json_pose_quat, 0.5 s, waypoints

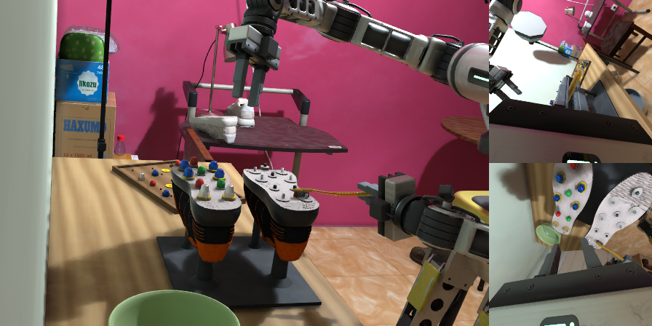R 604 -31 1136, 18 43 -88, -79 -47 -39, 40. L 375 76 989, 17 -98 -7, -17 4 -98, 8. Base. Camera 920 1096 1350, -27 -92 -28, -96 24 12
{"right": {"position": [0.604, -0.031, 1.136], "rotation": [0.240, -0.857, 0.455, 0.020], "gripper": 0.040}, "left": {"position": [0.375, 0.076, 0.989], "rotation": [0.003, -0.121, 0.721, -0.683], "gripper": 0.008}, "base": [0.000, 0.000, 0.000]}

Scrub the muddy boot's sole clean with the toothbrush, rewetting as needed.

{"left": {"position": [0.366, 0.079, 0.988], "rotation": [0.003, -0.128, 0.721, -0.681], "gripper": 0.000}}
